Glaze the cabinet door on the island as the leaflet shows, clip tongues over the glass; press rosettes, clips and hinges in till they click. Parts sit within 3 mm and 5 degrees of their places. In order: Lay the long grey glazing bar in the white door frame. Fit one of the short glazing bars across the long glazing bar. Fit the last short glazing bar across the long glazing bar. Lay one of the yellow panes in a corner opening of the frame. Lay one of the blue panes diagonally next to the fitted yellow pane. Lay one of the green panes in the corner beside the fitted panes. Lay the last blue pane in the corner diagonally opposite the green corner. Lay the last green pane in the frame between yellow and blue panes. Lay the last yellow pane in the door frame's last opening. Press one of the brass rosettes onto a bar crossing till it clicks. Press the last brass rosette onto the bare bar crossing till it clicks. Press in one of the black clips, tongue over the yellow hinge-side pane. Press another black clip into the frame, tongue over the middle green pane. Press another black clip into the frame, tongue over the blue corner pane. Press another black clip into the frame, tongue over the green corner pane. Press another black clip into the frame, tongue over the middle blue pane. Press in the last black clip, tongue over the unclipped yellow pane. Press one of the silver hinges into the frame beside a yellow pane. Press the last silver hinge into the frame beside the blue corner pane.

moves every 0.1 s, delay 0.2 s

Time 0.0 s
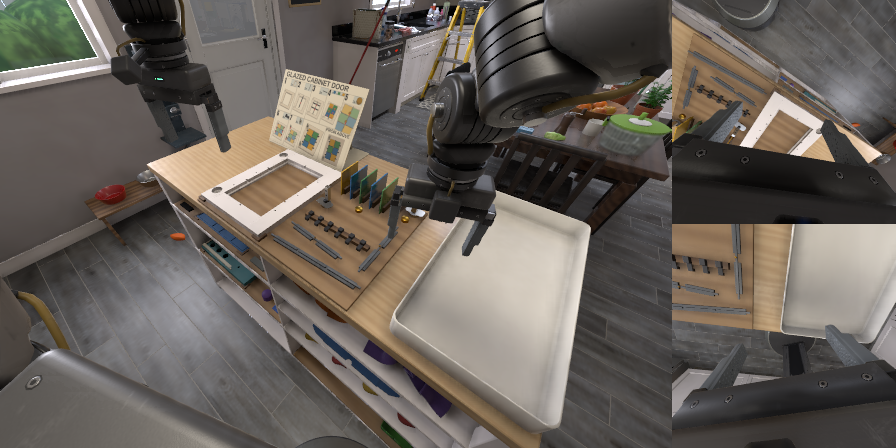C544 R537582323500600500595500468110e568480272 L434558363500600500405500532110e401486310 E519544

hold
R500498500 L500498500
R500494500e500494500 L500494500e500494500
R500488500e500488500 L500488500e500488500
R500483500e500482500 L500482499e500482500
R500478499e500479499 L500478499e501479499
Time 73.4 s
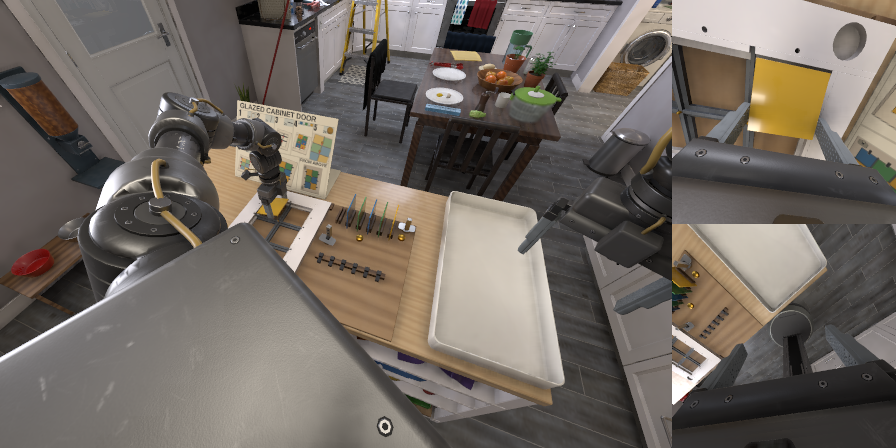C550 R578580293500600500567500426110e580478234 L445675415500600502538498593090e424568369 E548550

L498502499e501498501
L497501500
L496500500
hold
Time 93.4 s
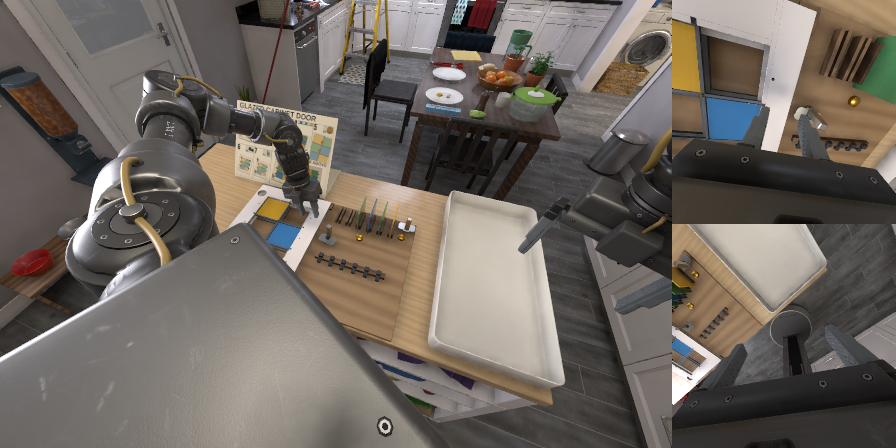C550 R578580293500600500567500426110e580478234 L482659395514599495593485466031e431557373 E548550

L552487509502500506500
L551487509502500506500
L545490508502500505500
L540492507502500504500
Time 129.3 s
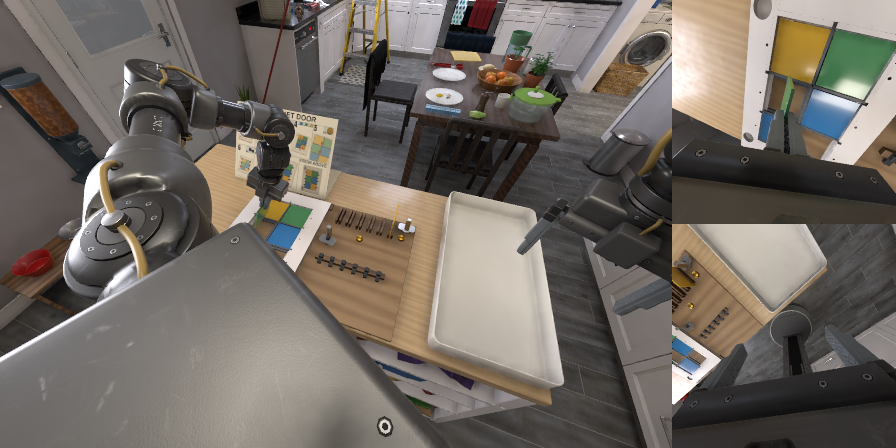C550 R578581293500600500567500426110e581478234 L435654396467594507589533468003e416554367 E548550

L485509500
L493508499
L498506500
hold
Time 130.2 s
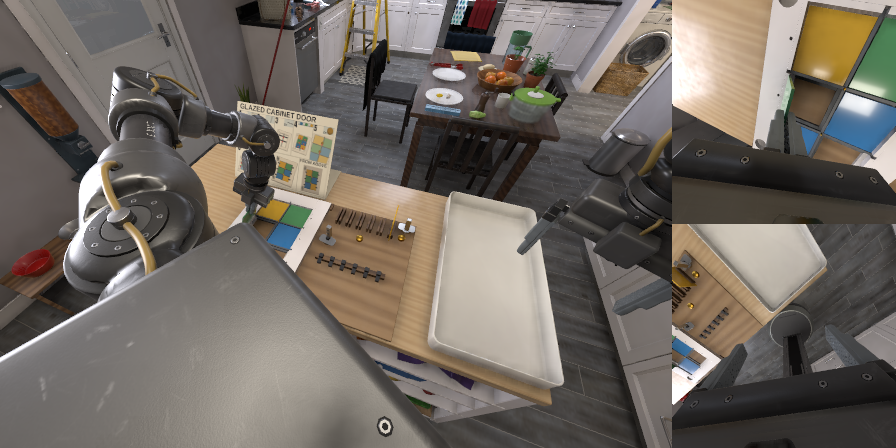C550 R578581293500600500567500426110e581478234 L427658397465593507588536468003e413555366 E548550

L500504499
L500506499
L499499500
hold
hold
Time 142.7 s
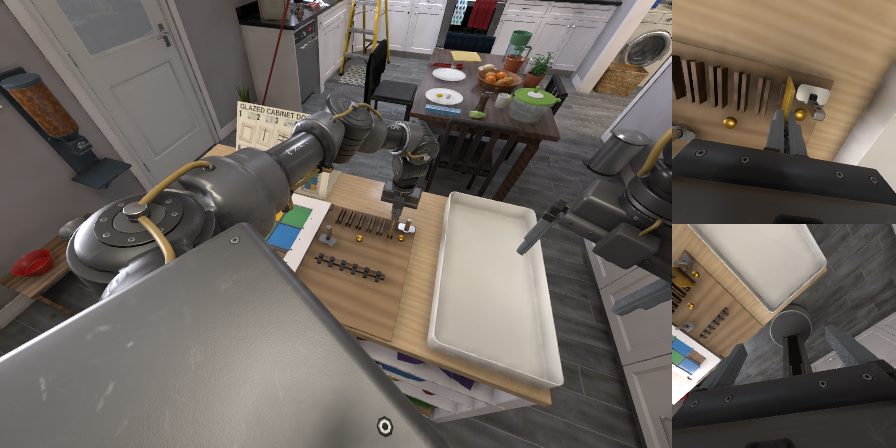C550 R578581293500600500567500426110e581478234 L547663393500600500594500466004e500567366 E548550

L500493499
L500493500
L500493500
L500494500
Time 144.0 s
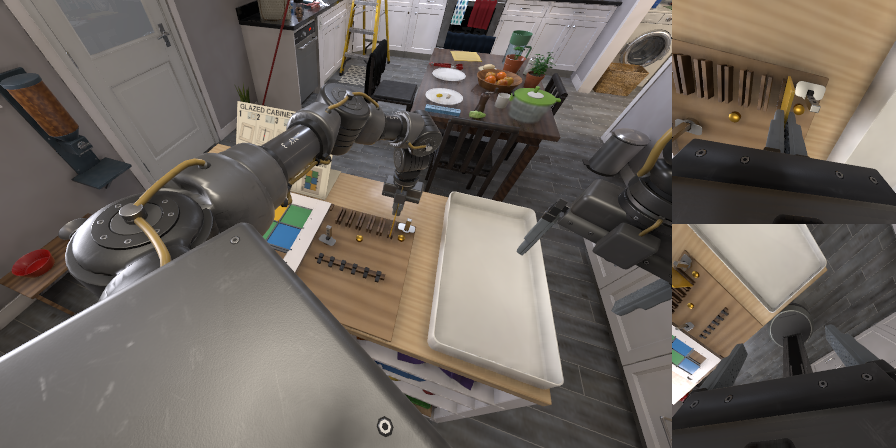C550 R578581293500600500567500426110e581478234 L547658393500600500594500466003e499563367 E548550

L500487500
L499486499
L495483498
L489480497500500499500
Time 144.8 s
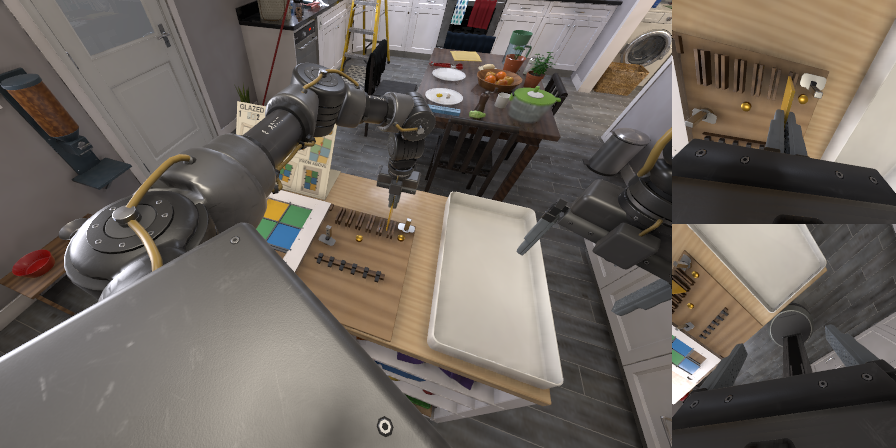C550 R578581293500600500567500426110e580479234 L538646391503600500594497466003e482555374 E548550

L455499485497500496500
L455500485497500495500
L455501485498500495500
L455501486498500496500
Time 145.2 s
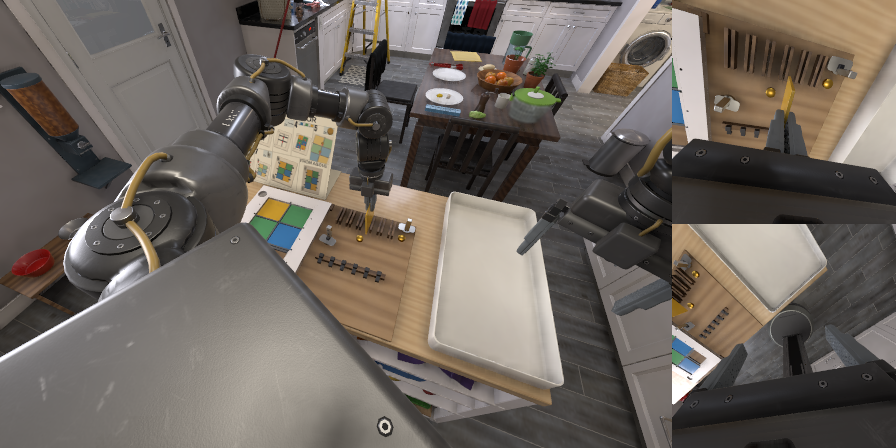C550 R578581293500600500567500426110e581478234 L519645384510599497593490466003e457554377 E548550

L454500485498500496500
L454500485498500495500
L455500485498500495500
L455501486498500496500
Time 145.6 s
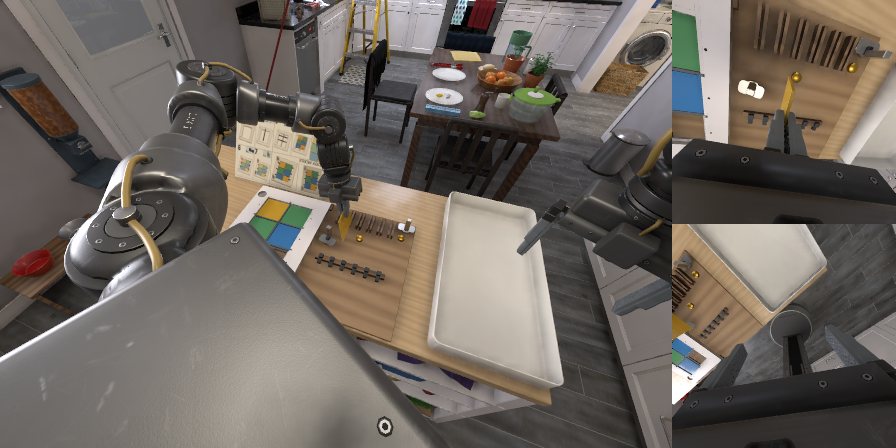C550 R578581293500600500567500426110e581479234 L500645378517598495592482466003e432555373 E548550

L455501486498500496500
L455500486498500495500
L455500485498500495500
L455501485498500496500
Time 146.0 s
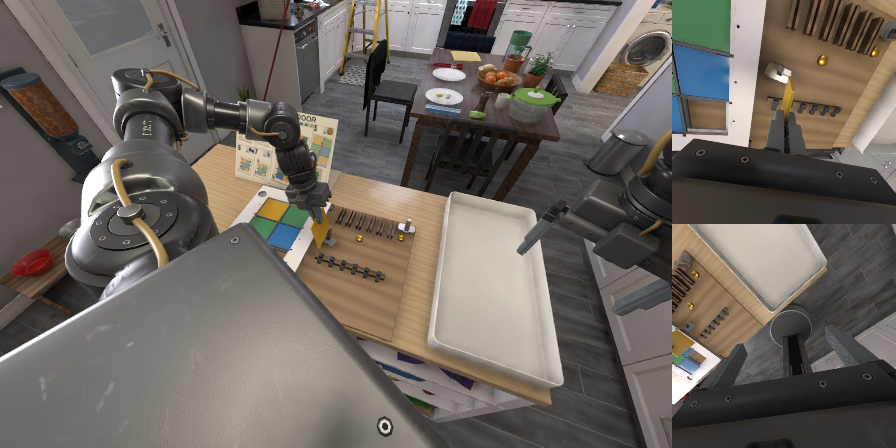C550 R578581293500600500567500426110e581478234 L481645372523597492591475467003e410555363 E548550

L455502486498500496500
L457505486498501496500e463498467
L461509487498500496500e470499469
L467513489498500496500e477500475
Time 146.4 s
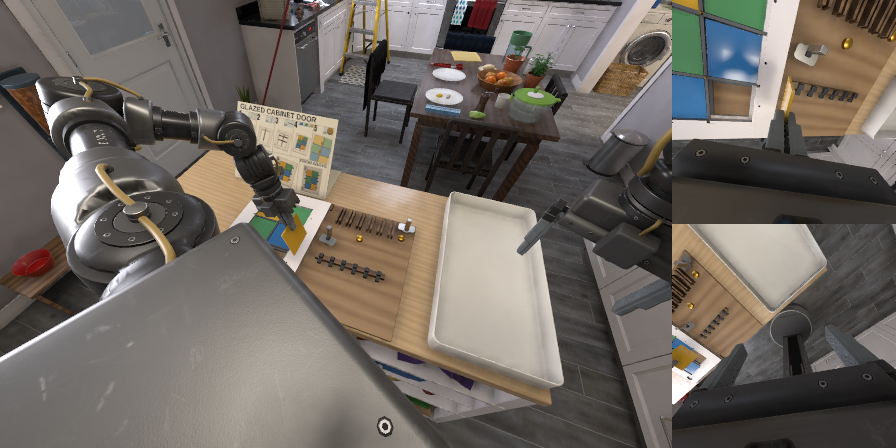C550 R578581293500600500567500426110e581478234 L462646367529595489589469467003e392553350 E548550

L476517493
L483520495500500499500
L491518497500500499500
L496515499
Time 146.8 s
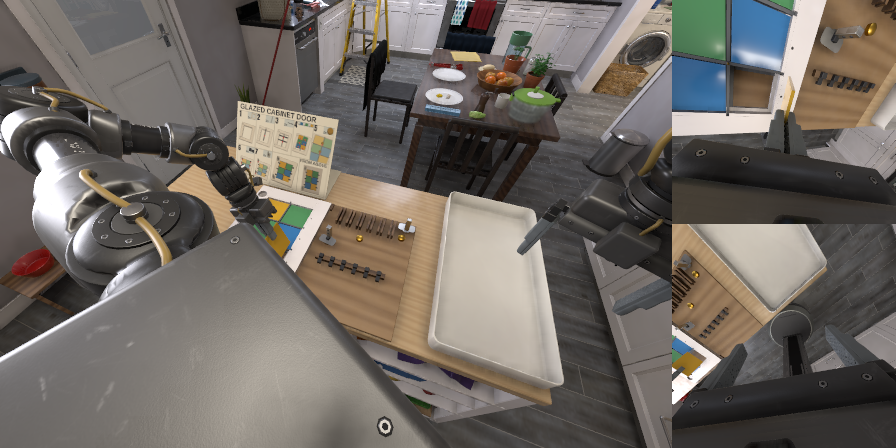C550 R578581293500600500567500426110e581478234 L451653363533594488588465468003e386553343 E548550

L499511500
L500507499
L500503499
L500501500
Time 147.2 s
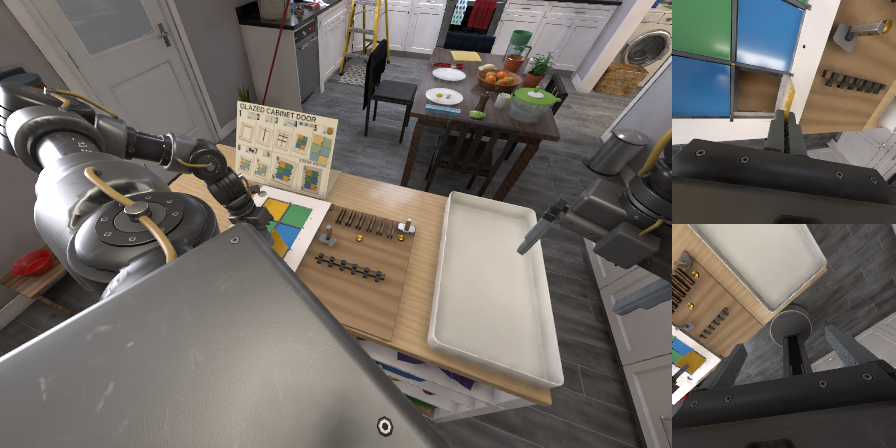C550 R578581293500600500567500426110e581478234 L450659362534593488588464468003e387553344 E548550

L500500500
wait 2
L501501500
L501503500
L500504499
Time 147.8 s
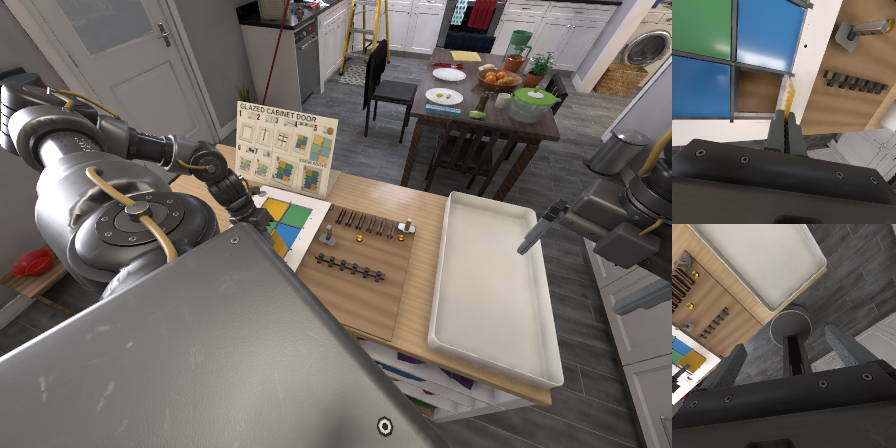C550 R578581293500600500567500426110e581478234 L450659363534593488588464468003e387553345 E548550

L499504498
L499504497
L499504498
L500504499
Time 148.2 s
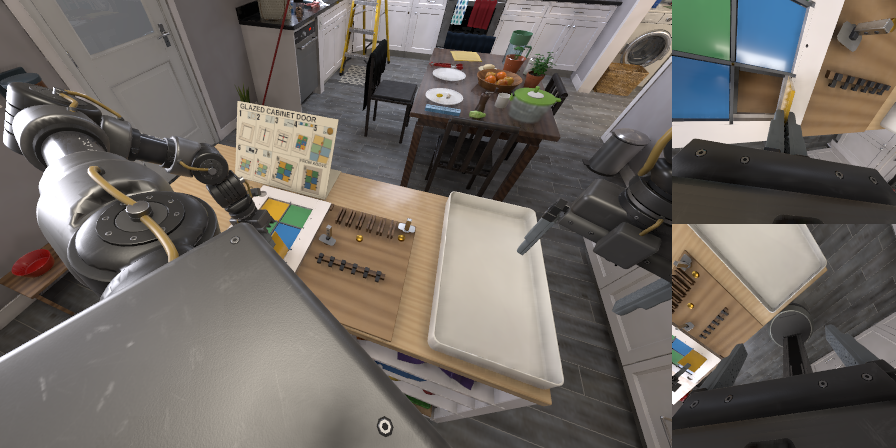C550 R578581293500600500567500426110e581478234 L450661362534593488588464468003e388554345 E548550

L501504500
L501503501
hold
hold
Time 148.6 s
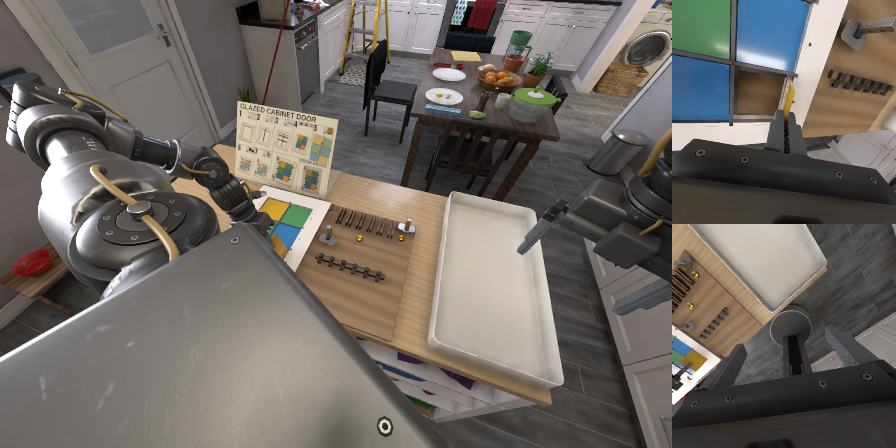C550 R578581293500600500567500426110e581478234 L450663362534593488588464468003e389554347 E548550

hold
L500500500500500500537
hold
hold
hold
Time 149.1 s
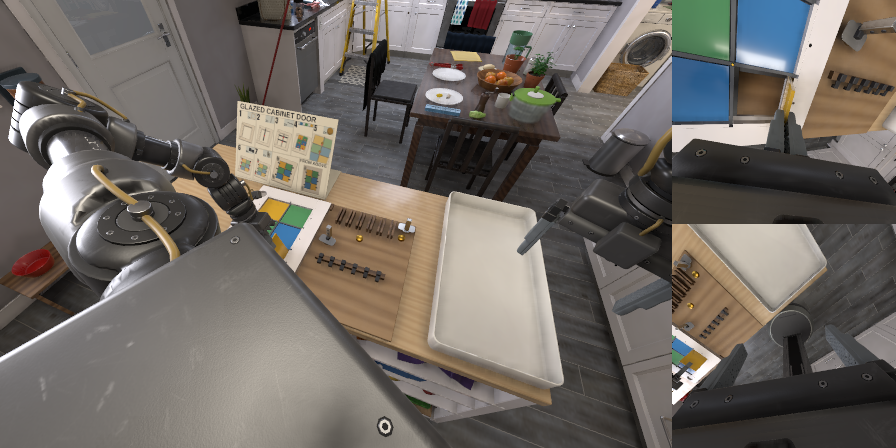C550 R578581293500600500567500426110e581478234 L450663362534593487587464468016e389554347 E548550

L500500499
hold
L498500500
L492501503501500501500
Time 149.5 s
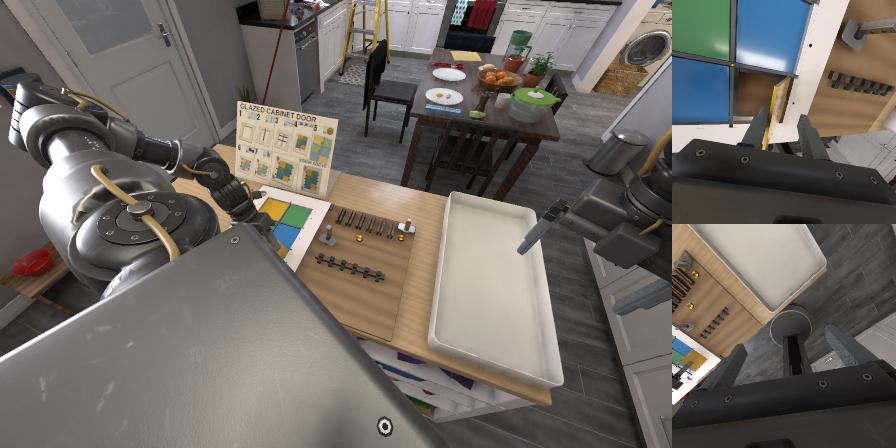C550 R578581293500600500567500426110e581478234 L450663362534593487588464468041e389554347 E548550

L487505505501500502500
L485512505501500503500
L487517504501500504500
L489520504501499504500
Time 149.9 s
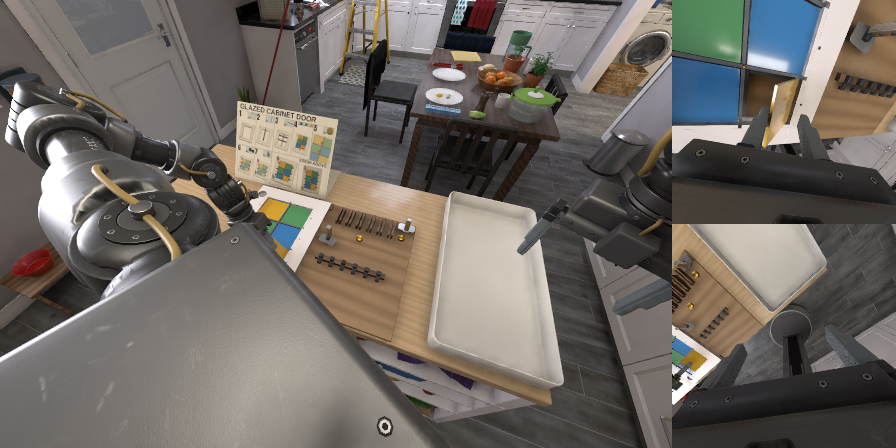C550 R578581293500600500567500426110e581478234 L445666364531594488588467467041e389554347 E548550

L491520504502500503500
L494518502502500503500
L496513501
L497506500
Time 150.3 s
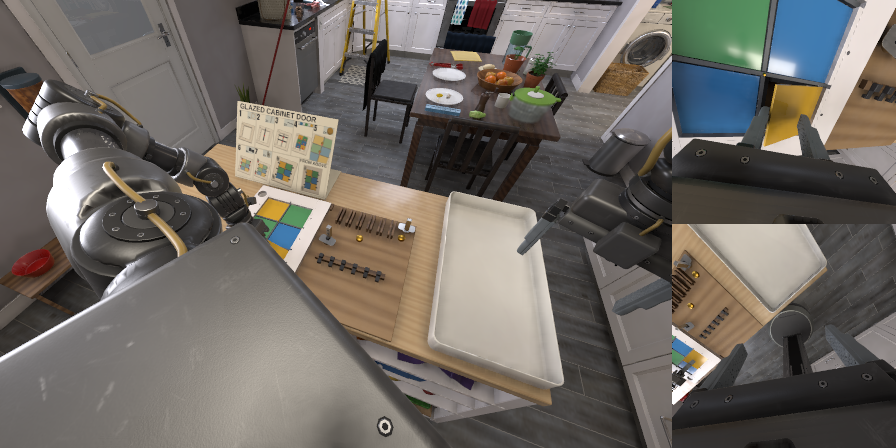C550 R578581293500600500567500426110e581478234 L441674365527596490590472467041e393556351 E548550

L497501501
L496499501
L497499501
L498500501
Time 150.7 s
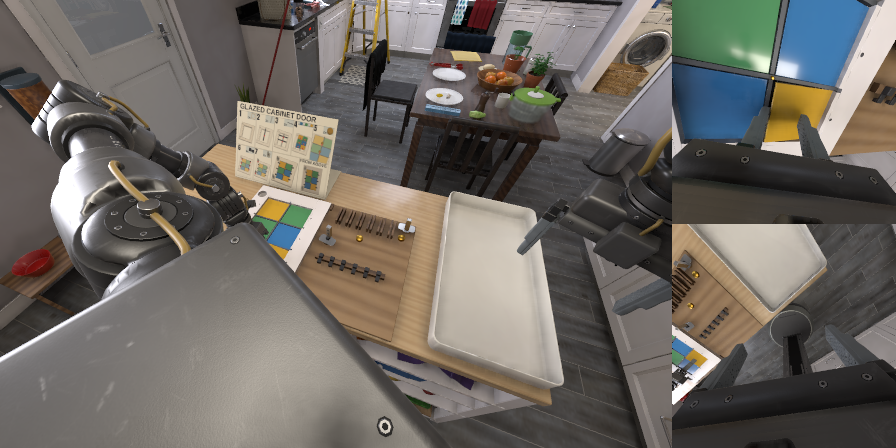C550 R578581293500600500567500426110e581478234 L439676366526596491590472467040e394556352 E548550

hold
hold
hold
L501493499
L503486500
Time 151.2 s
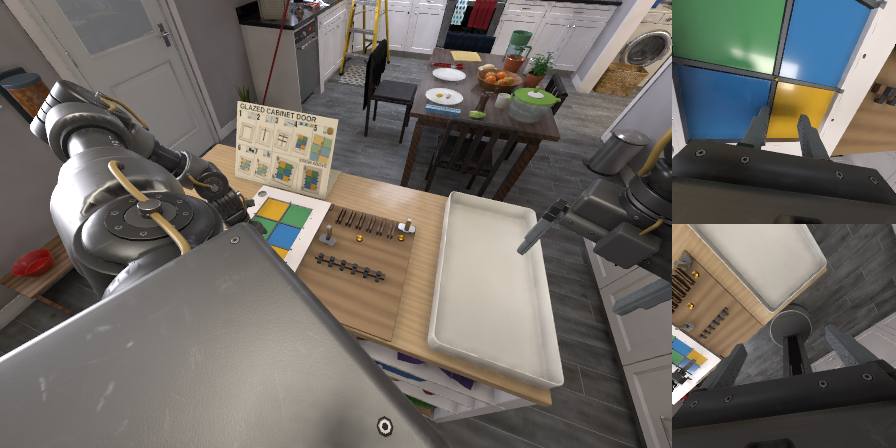C550 R578581293500600500567500426110e581478234 L439676366526596491590472467040e394556351 E548550

L513484502500500502500
L526485505501500503500
L541488509501500504500
L550490512501500505500
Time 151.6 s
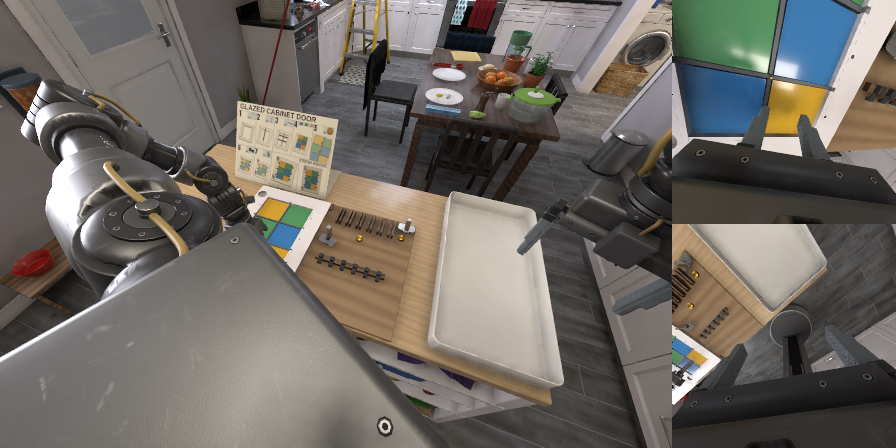C550 R578581293500600500567500426110e581478234 L443670367525596491591474467040e394555351 E548550

L554491513502500505500
L554492512502500505493
L554492511502500505500
L553492511502500505500
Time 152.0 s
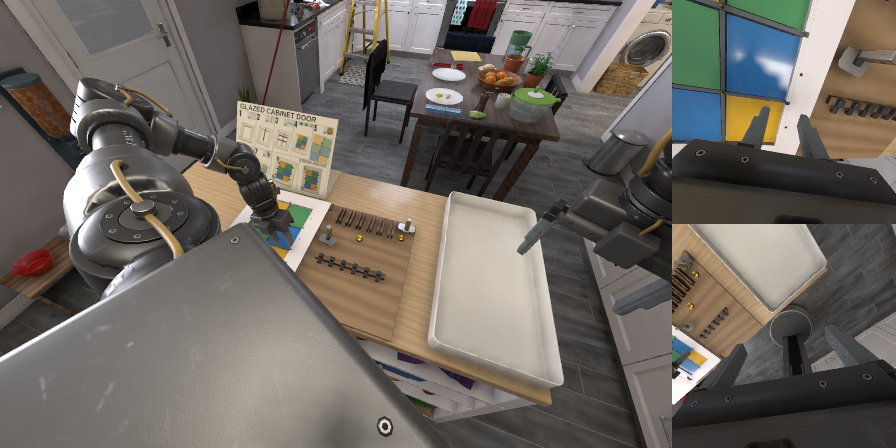C550 R578581293500600500567500426110e581478234 L463666372518598494592480467040e408558362 E548550

L554492512502500505500
L554492512502500505500
L554492511502500505500
L553494511502500505500
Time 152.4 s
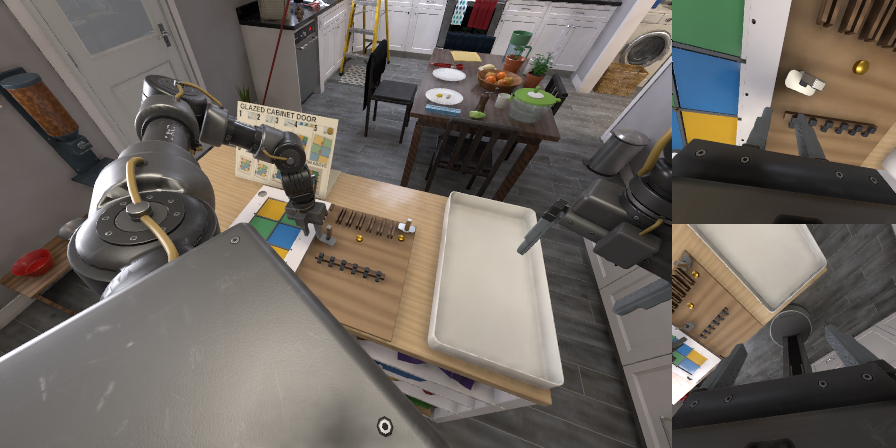C550 R578581293500600500567500426110e581478234 L486663377511599496593488466033e431560373 E548550

L553499511502500505500
L550506511502500505500
L540516508502500504500
L528523506501500503500
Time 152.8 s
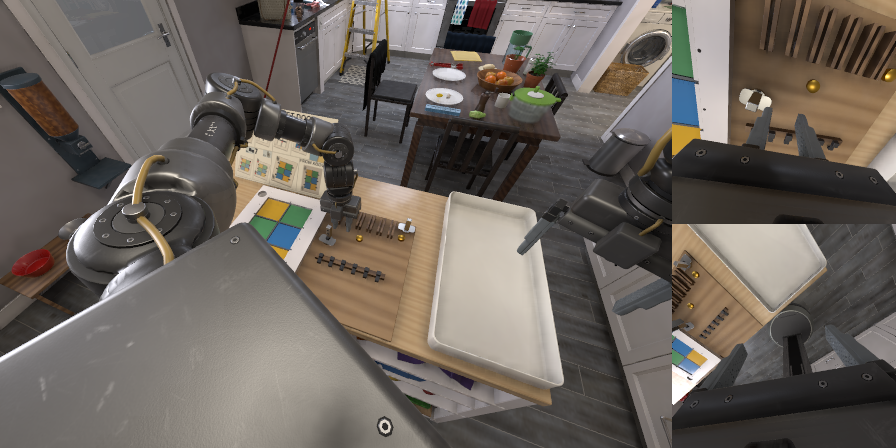C550 R578581293500600500567500426110e581478234 L511662382503600499594497466033e457563376 E548550

L515524504
L506521502
L500515500
L499508500
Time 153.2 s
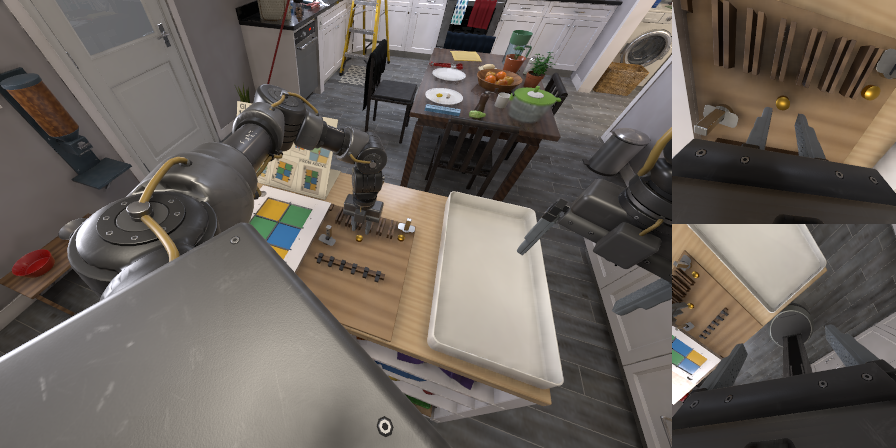C550 R578581293500600500567500426110e580478234 L519671384500600499594500466033e469569375 E548550

L499504499
hold
hold
hold
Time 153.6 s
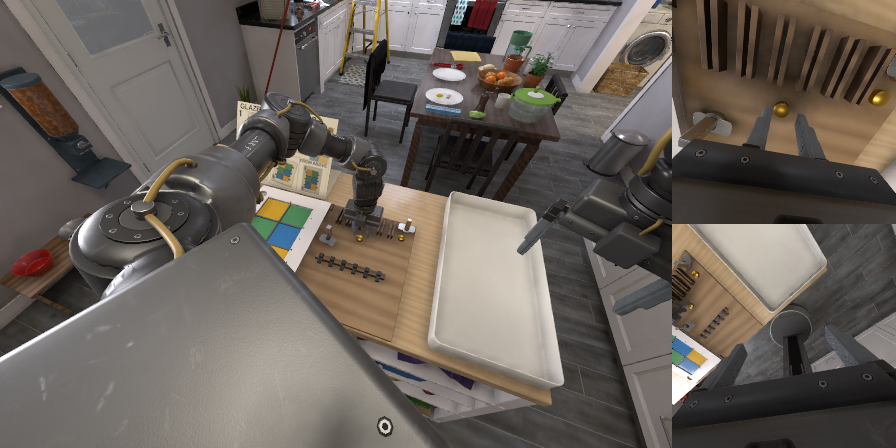C550 R578581293500600500567500426110e581478234 L519674384500600500594500466033e470570374 E548550

hold
L499504501
L498509501
L498513501
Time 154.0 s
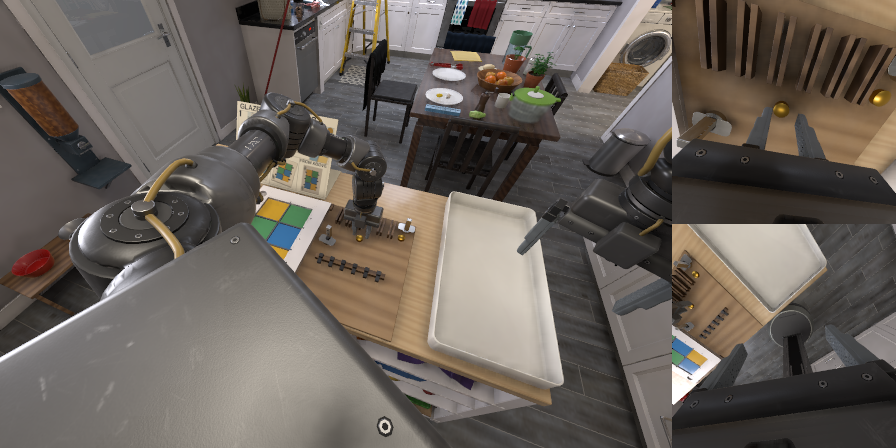C550 R578581293500600500567500426110e581478234 L519675384500600500594500466033e470571374 E548550

L499513500
L500510500
L500506500501500500500
L500503499
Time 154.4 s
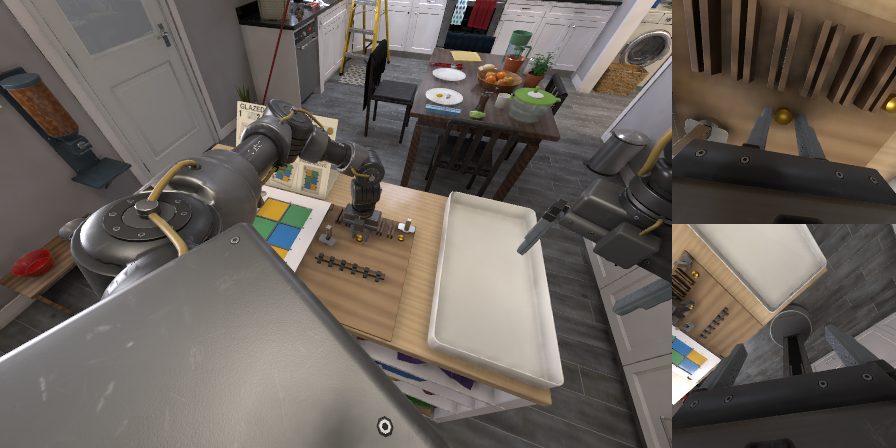C550 R578581293500600500567500426110e581478234 L519680384500600500594500466033e471574373 E548550

L500501499
hold
L500500500500500500467
hold
hold
